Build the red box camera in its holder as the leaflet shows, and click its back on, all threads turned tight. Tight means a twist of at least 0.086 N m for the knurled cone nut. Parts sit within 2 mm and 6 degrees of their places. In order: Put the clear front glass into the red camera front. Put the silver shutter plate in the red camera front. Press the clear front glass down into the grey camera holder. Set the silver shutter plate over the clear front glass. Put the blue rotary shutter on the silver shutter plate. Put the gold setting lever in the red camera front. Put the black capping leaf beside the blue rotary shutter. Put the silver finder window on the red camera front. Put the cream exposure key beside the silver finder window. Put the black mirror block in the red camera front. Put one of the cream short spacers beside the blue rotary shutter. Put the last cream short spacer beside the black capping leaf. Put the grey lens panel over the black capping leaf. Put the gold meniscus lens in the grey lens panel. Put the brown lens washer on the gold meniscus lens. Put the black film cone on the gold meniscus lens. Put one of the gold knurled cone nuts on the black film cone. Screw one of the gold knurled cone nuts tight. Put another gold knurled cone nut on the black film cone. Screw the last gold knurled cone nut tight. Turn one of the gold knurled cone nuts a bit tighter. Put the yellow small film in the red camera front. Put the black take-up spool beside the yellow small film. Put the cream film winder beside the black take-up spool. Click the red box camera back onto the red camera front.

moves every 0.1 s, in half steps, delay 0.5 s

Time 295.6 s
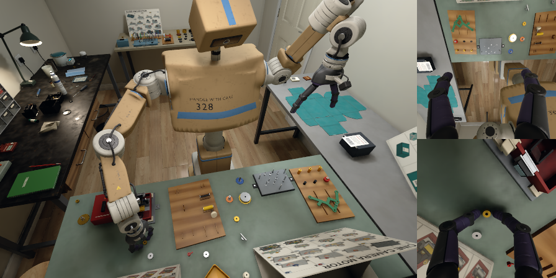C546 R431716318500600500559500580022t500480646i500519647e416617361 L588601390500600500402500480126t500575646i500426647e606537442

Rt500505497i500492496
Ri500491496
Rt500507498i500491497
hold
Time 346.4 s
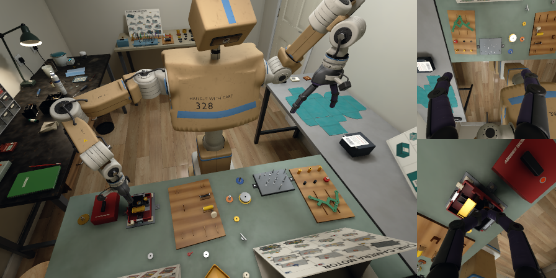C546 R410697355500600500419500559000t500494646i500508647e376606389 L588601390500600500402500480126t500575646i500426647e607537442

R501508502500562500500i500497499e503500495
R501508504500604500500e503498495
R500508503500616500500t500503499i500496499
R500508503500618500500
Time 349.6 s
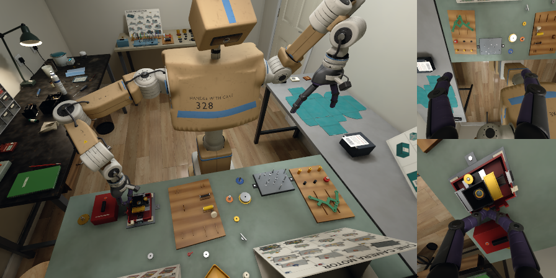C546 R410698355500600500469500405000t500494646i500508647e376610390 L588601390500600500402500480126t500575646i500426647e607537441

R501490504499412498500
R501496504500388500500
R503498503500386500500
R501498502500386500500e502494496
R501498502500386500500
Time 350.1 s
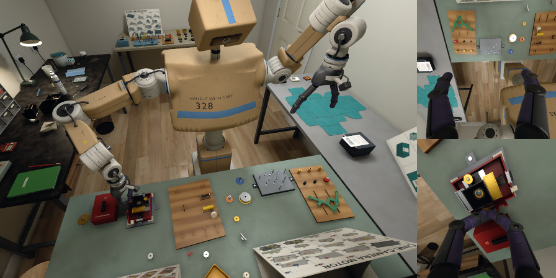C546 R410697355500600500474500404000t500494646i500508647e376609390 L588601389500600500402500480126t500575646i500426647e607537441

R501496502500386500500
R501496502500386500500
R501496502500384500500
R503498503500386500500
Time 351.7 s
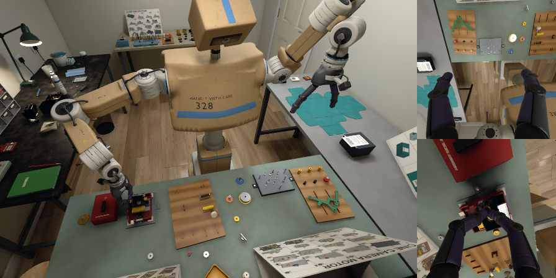C546 R410697355500600500510500600000t500494646i500508647e376607390 L588601390500600500402500480126t500575646i500426647e607537442

R501496502500388500500
R501496502500384500500
R501498502500386500500e502492496
R503500503500402500500
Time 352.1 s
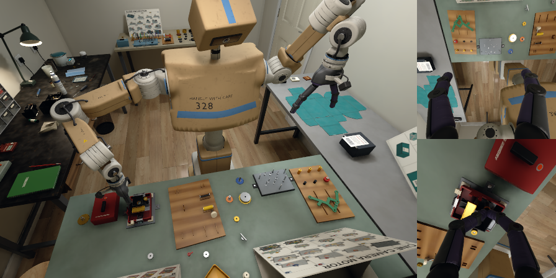C546 R410697355500600500433500574000t500494646i500508647e376607389 L588601390500600500402500480126t500575646i500426647e607537442

R501504504500480500500
R500508503500562500500
R501506502500606500500i500497499
R501506502500614500500
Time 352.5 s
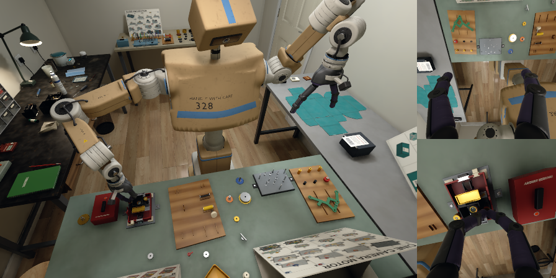C546 R410697355500600500400500499000t500494646i500508647e376607389 L588601390500600500402500480126t500575646i500426647e607537442

R501506502500616500500i500496499
R500506503500618500500t500503500
R503506503500616500500
R503506503500618500500e500502500
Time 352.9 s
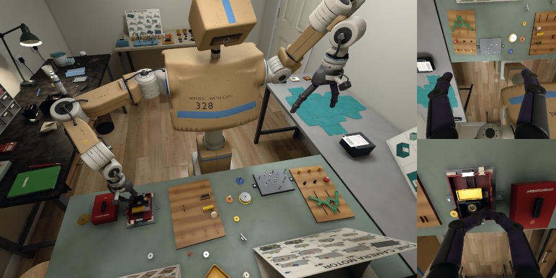C546 R410698355500600500400500502000t500494646i500507647e376606389 L588601390500600500402500480126t500575646i500426647e607537442

R501508504500616500500t500502499
R501508504500618500500
R503508503500618500500
R503506503500616500500
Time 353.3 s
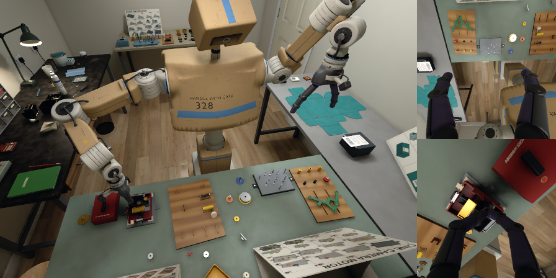C546 R410698355500600500434500575000t500495646i500508647e376607389 L588601390500600500402500480126t500575646i500426647e607537441

R503506503500618500500
R504506502500618500500
R504506502500616500500e503500495
R503506500500618500500
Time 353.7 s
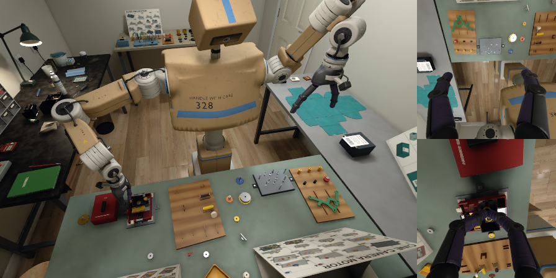C546 R410698355500600500511500599000t500495646i500508647e376607389 L588601390500600500402500481126t500575646i500426647e607537441

R501506502500618500500
R501508502500618500500
R501508502500618500500
R501508502500618500500
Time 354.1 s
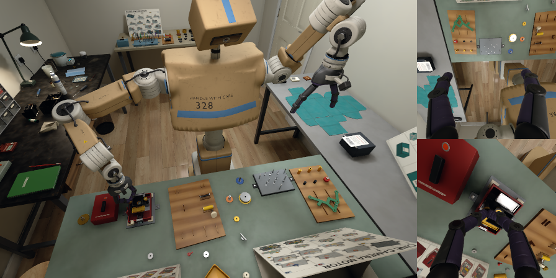C546 R410698355500600500581500559000t500495646i500507646e376609390 L588601390500600500402500480126t500575646i500426647e607537441

R501508502497618500500
R501508502497616500500
R501508502499616498500
R501508502500618500500e503500495
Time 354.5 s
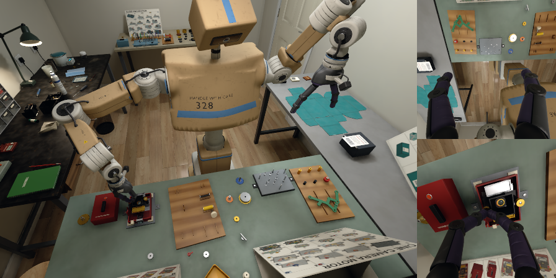C546 R410698355500600500598500479000t500494646i500507646e376609389 L588601390500600500402500480126t500575646i500426647e607537441

R501508502500616500500
R503508500499610498500
R501508502499572498500
hold
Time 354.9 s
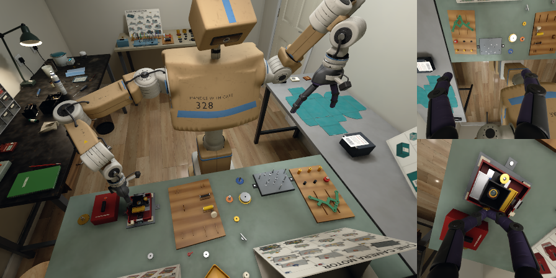C546 R410698355499600500549500413000t500494646i500507646e376610390 L588601390500600500402500480126t500575646i500426647e607537441

hold
hold
R503498500
R503488500500494500500
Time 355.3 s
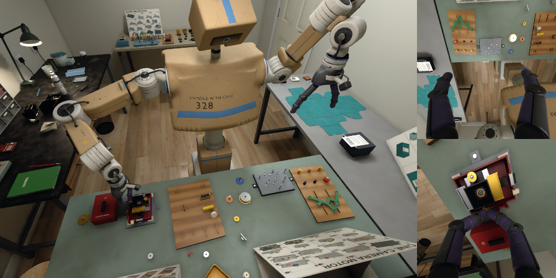C546 R410698355500600500474500404000t500494646i500507646e376610390 L588601390500600500402500480126t500575646i500426647e607537441

R501488502500456500500
R501492504500412500500
R501496504500390500500
R501496504500388500500
R501498502500386500500
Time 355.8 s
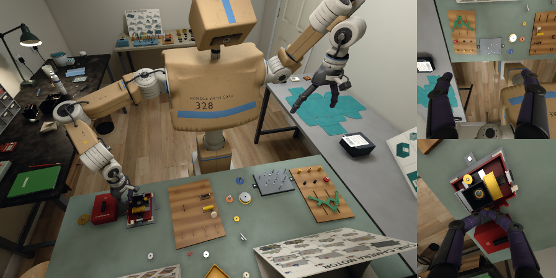C546 R410697355500600500469500405000t500494646i500508647e376610390 L588601389500600500402500480126t500575646i500426647e607537441

R501498502500384500500
R501498502500386500500e500492497
R501496504500386500500
R503496503500384500500
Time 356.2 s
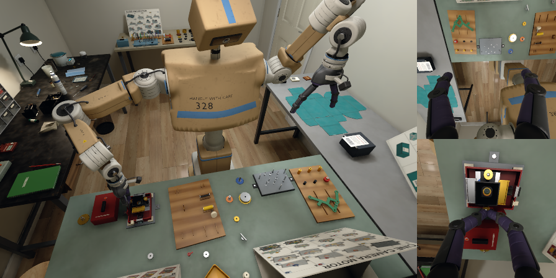C546 R410696355500600501531501405000t500494646i500508647e376609390 L588601390500600500402500480126t500575646i500426647e607537442

R503498503500384500500
R501498502500384500500
R501498502500384500500
R501496502500384500500
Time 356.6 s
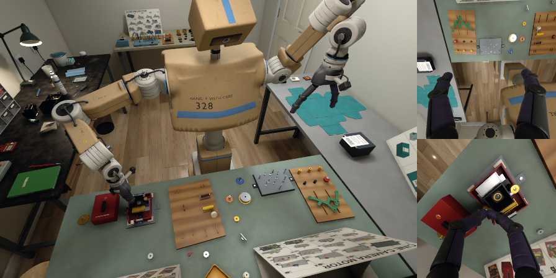C546 R410697355500600500591500459000t500494646i500508647e376609390 L588601390500600500402500480126t500575646i500426647e607537442

R501496502500384500500
R501498502500384500500
R503498503500384500500e502492496
R501498504500384500500t500502499
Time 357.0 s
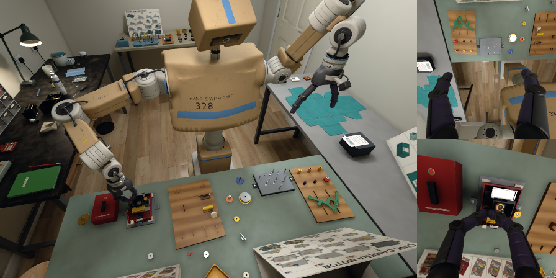C546 R410697355500600500592500540000t500494646i500508647e376608390 L588601390500600500402500480126t500575646i500426647e607537442

R500496503500386500500i500497499
R501498502500388500500
R501496502500386500500
R503496503500386500500
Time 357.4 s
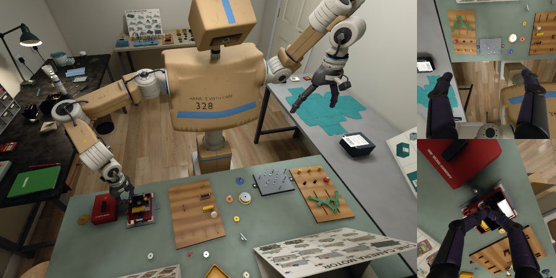C546 R410697355500600500531500595000t500494646i500508647e376608390 L588601390500600500402500480126t500575646i500426647e607537442

R503498503500384500500
R501498502500384500500
R501498502500386500500
R501496502499386498500e502492496
